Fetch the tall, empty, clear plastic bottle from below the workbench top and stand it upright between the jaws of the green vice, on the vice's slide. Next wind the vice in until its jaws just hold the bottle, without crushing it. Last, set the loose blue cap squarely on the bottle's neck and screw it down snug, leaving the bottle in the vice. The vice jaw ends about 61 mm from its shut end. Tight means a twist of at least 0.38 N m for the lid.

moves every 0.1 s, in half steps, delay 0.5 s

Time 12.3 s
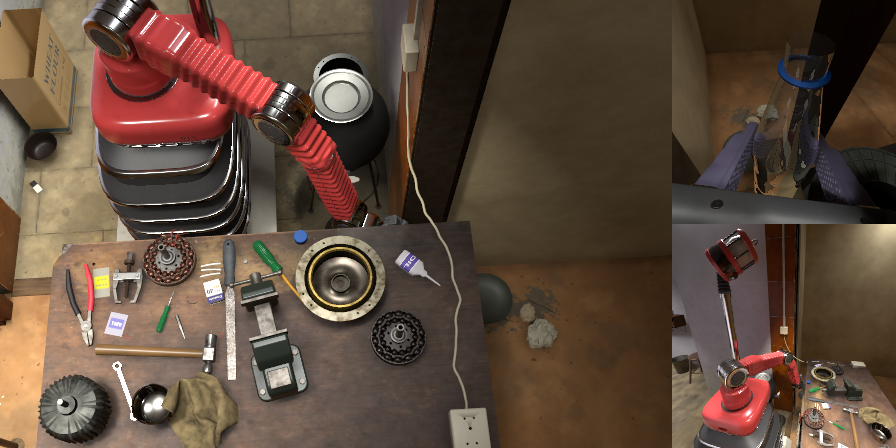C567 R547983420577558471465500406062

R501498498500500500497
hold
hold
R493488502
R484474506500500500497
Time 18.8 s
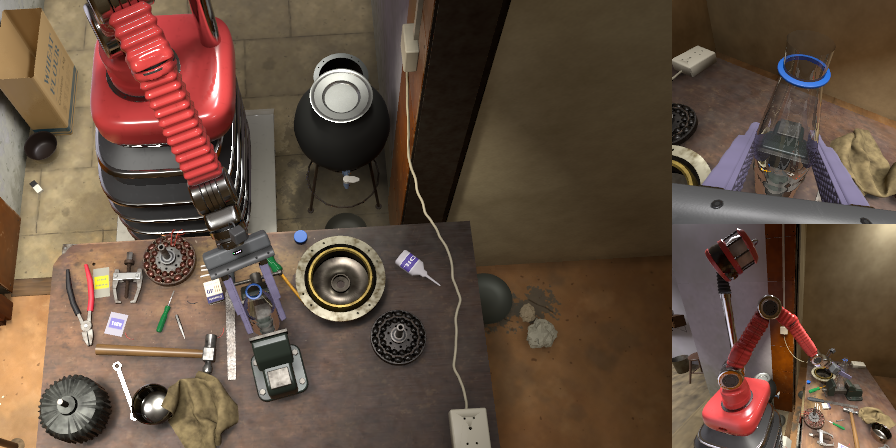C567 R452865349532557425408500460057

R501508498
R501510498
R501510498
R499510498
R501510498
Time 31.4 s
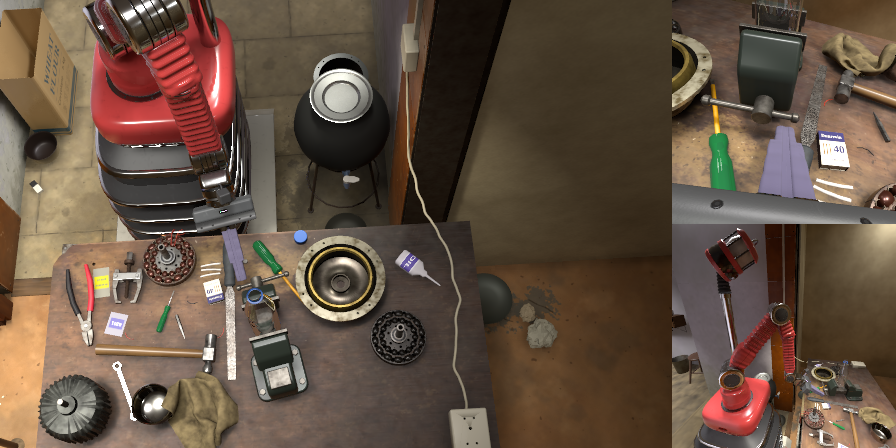C567 R432900383520560423403499474000

R508452494
R527450499
R546454505
R560464509
R568484511
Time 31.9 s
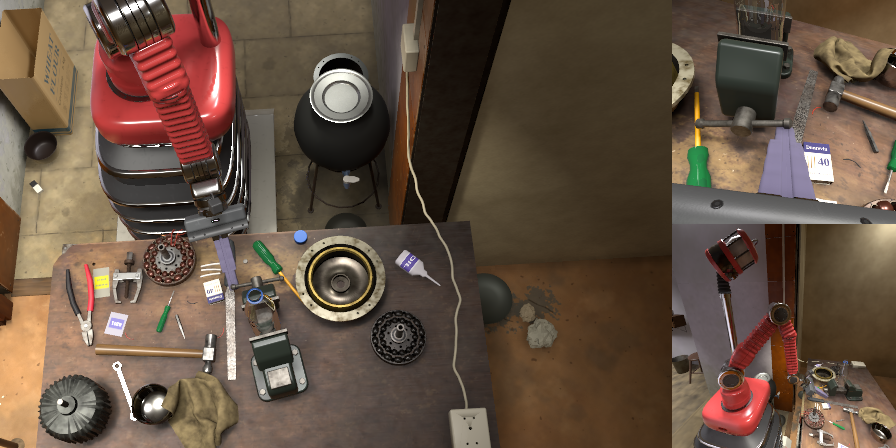C567 R429897379520561423403499474000

R575506513
R563526512
R550534508
R532536503
R520532502
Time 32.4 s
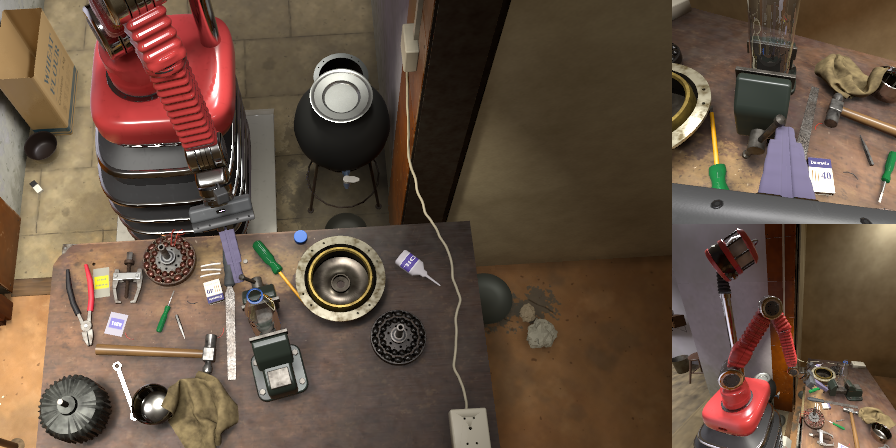C567 R435886380519560423403499476000

R506520510
R493508523
R475502528
R456504523
R436518505
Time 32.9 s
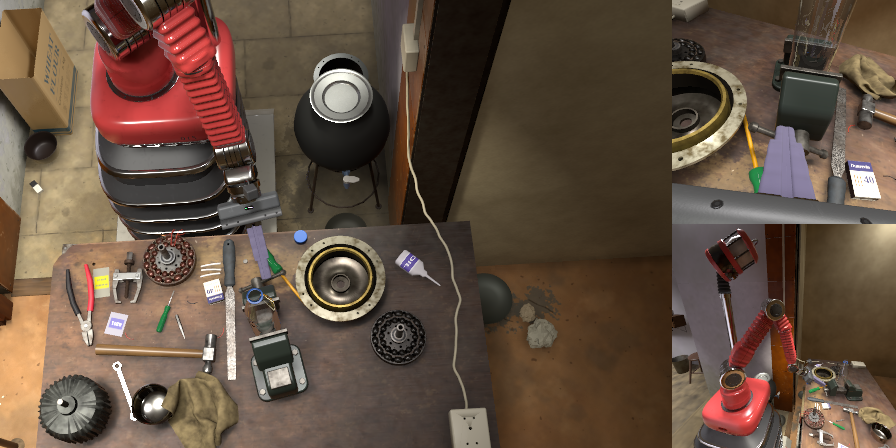C567 R448892383520560422403499475000

R428528484
R443528467
R466518457
R487506457
R496496463
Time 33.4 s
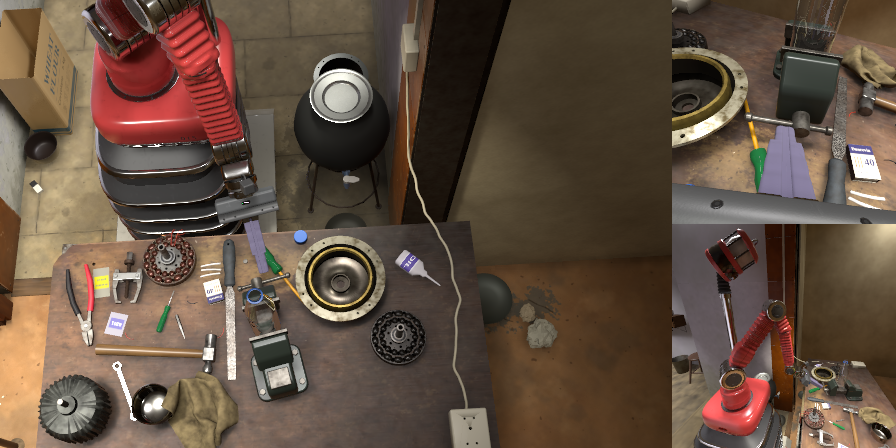C567 R444895388520560423403499474000

R491486474
R486476475
R487466480
R494458484
R508452494
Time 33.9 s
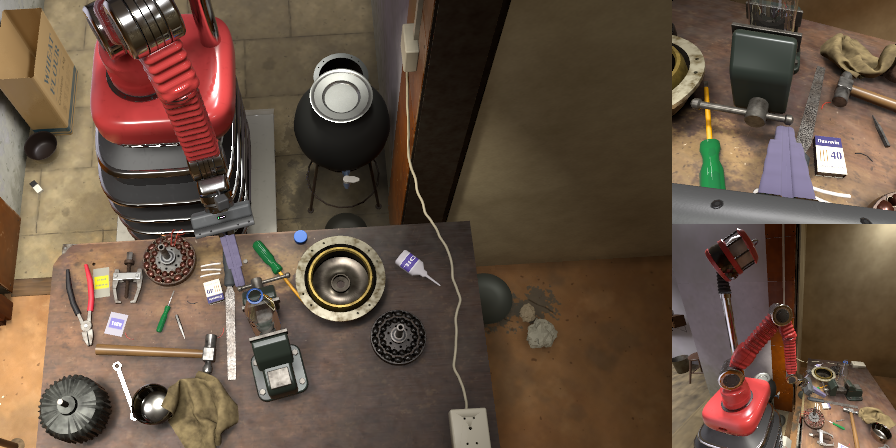C567 R432900381520560423403500474000

R525448499
R546454505
R560464509
R570484511
R577506514
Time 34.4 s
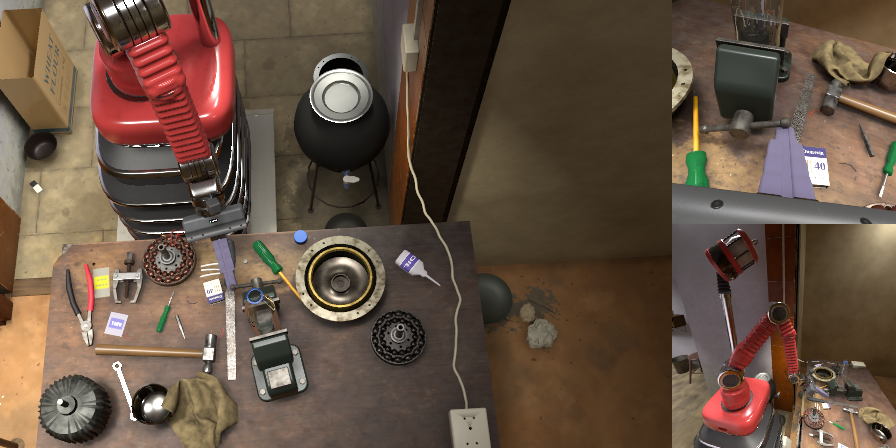C567 R429895378520561423403500474000

R563526512
R550534508
R532534503
R519528499
R509516498
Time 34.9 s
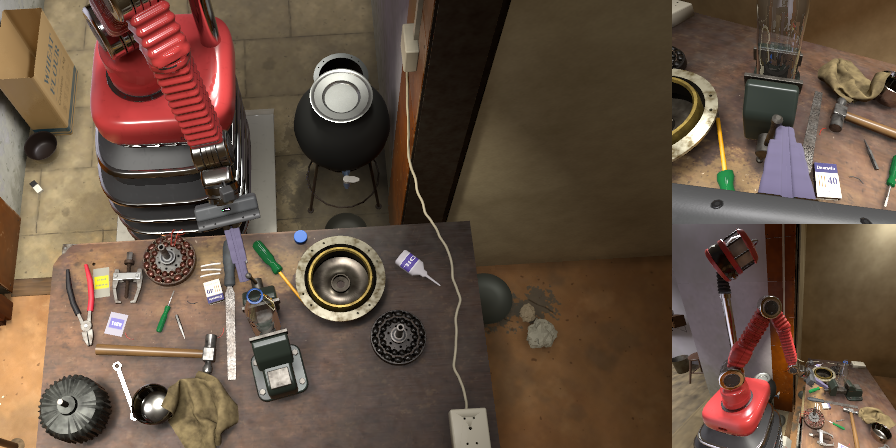C567 R438886380519560422403499476000

hold
hold
hold
R498494508502498501500
R495488519504496501500
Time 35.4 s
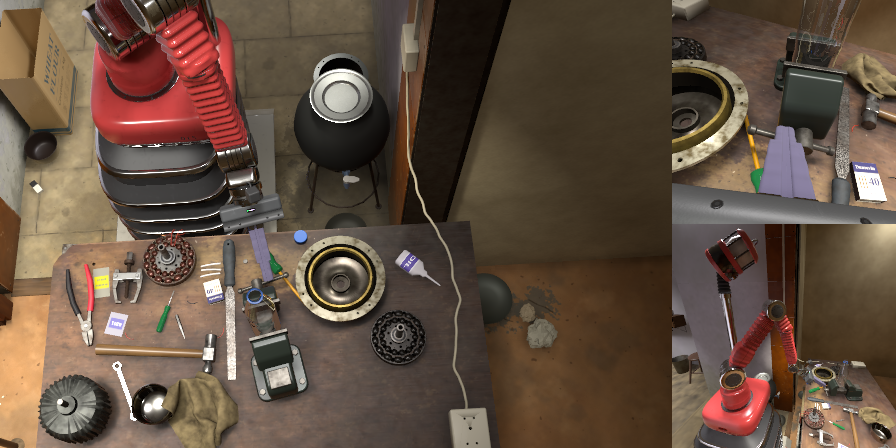C567 R449893382520560423403499475000

R495486526509492505500
R499488525517486507500
R502488521523480508500
R501484525526476511540
R504480528525474513540
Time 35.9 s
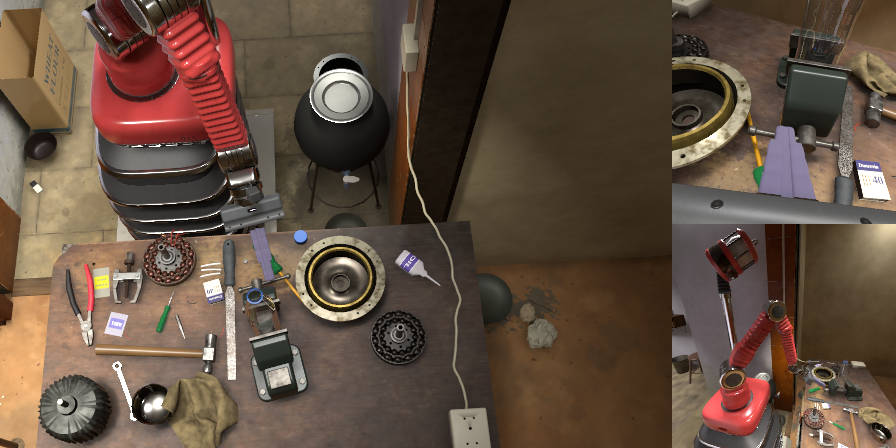C567 R449893383521561423404499473000

R510478532523472515540
R516478532523470515540
R519480528521470514540
R515486519513478512540
R509492511509486507535
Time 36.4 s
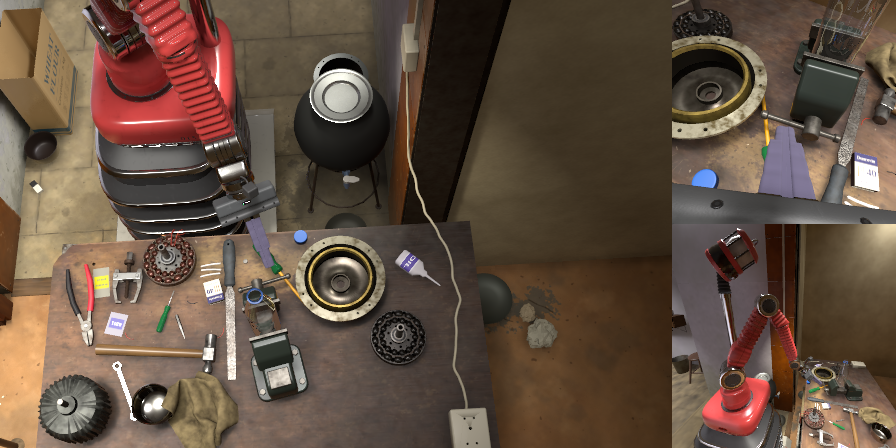C567 R449889390527574438409498458000

R510496507507490504500
R509496507505490504500
R507498506505492505500
R505498505505492505500
R507498506506490508500
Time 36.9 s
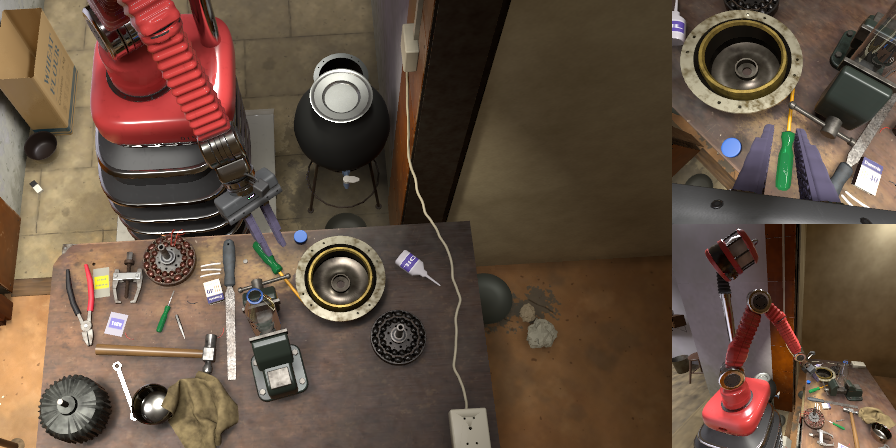C567 R453885397530586458421497438030

R513498514509482513500
R519500520514474516500
R521506522515470519500
R521508522517470521500
R519510522517472521500
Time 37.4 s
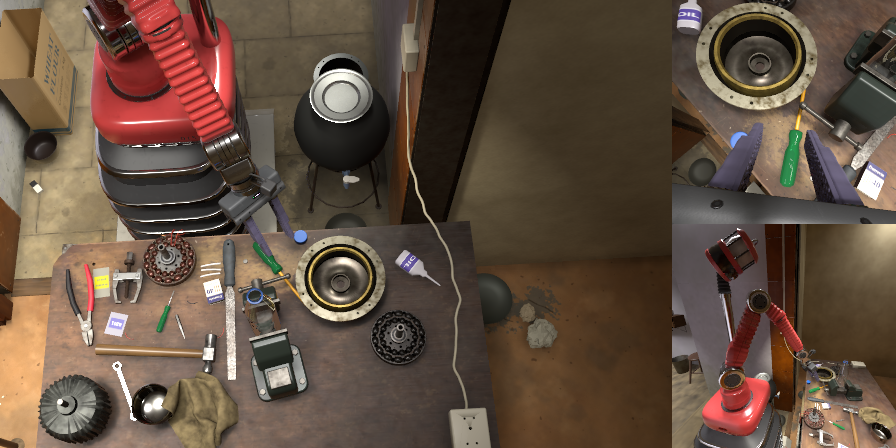C567 R455884400529589464427497432051

R519512522514472523500
R517512521514472523500
R515510519514472523500
R512510516513476520500
R511508513510480515500
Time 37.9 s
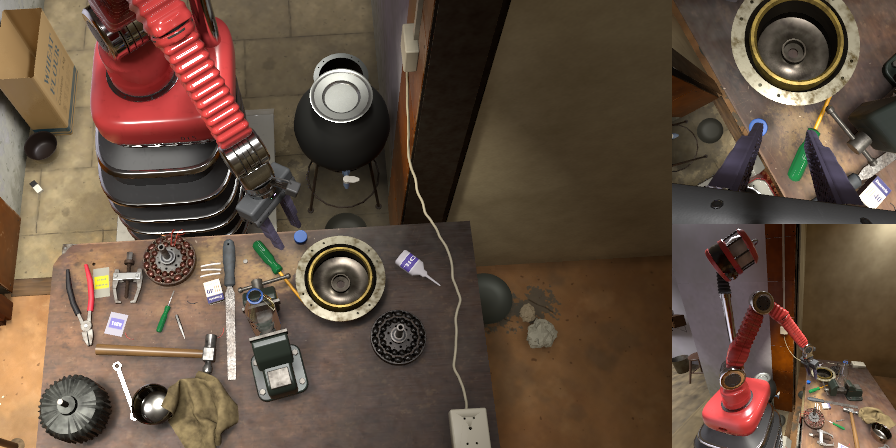C567 R460885405521596482446496416051

R508504508507486512500
R505502505504490507500
hold
hold
R501502498502500501500
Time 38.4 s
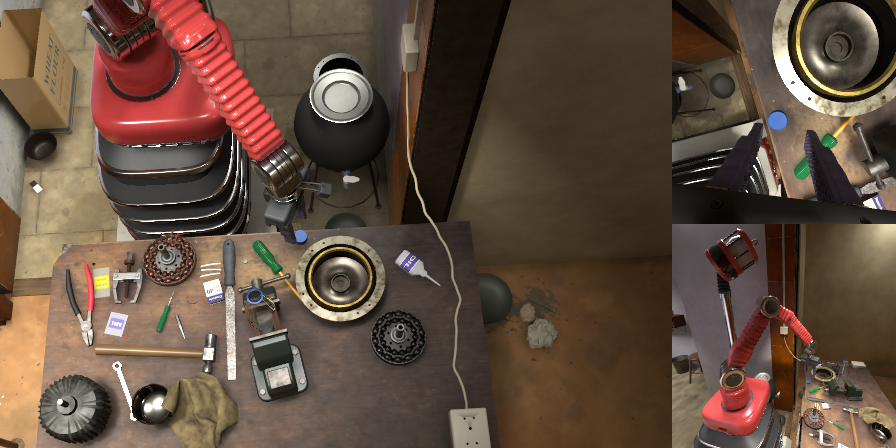C567 R464889411504600497468498405051

R501512498
R501526498
R501542498
R502552499
R502554501
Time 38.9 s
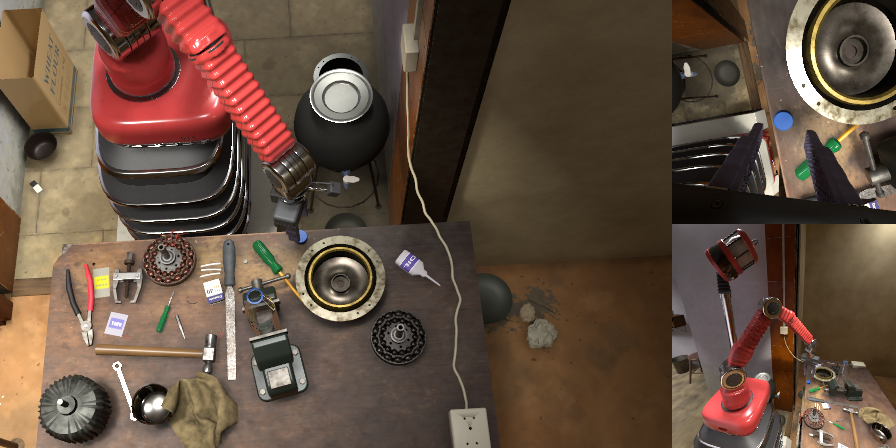C567 R465889412500600499474500404051

R500548500
R501540498
R501530498
R501516498
hold
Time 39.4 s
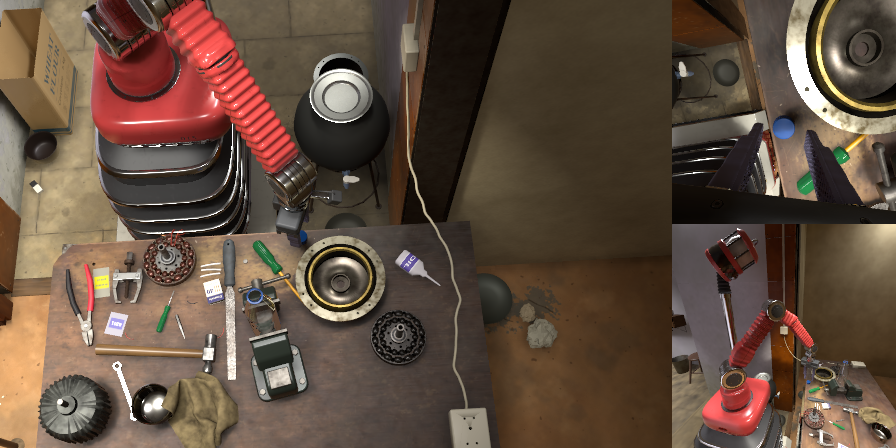C567 R465899412500600500474500404051

hold
R501498498500500500460
R501498498500500500460
R501498498500500500460
hold
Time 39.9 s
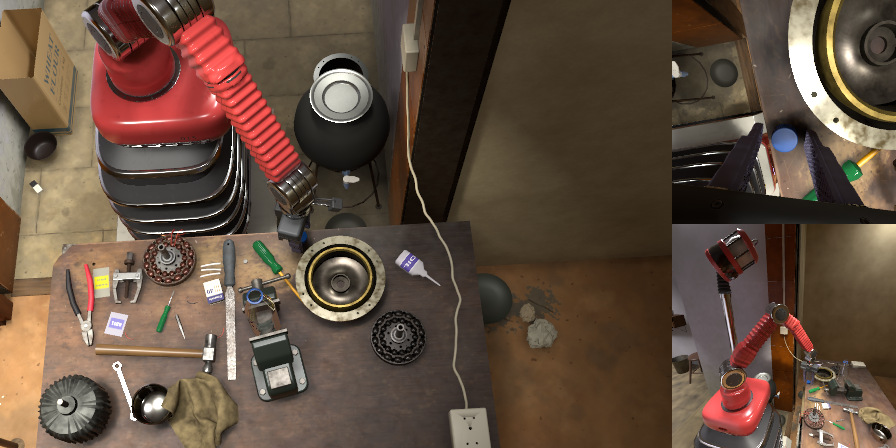C567 R465907412500600500474500404051

R501500498500500500460
R501500498502500501467
hold
hold
hold
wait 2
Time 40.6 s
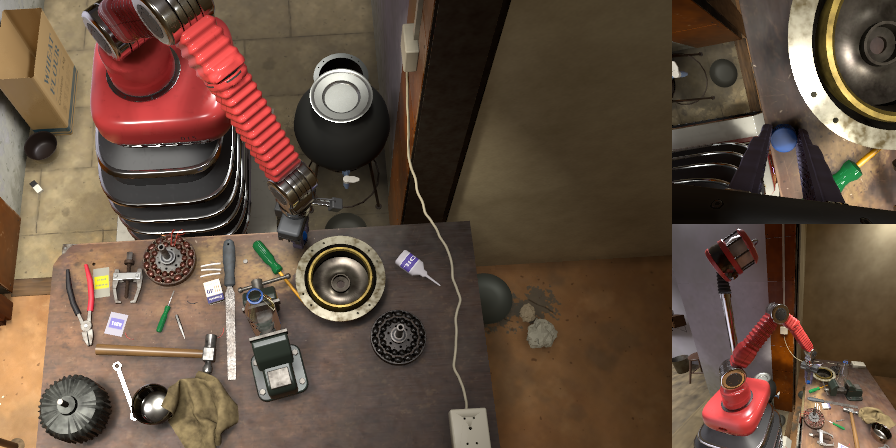C567 R465907412500600500474500404030

hold
R498488499500496500500
R498474499500490500500
R501454498500484500500
R501440498500478500500
R499424496500470500500
R498416493500464500500
R497416487500462500500
